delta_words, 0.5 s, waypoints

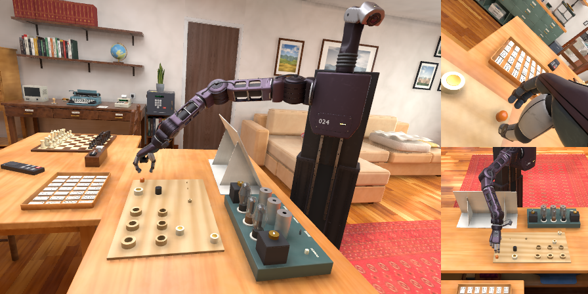R -278 393 919, 1 100 0, -100 1 -9, 33, tips 13 17 104, 20 62 105, 5 62 105, -8 34 56, -18 33 50. Base. Camera 1259, 2 28 96, 100 -8 0

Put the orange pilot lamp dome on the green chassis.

R left 12 down 6 away 5 cw 4 close 1t500500500i500500500m500501500l500500500 B500500500
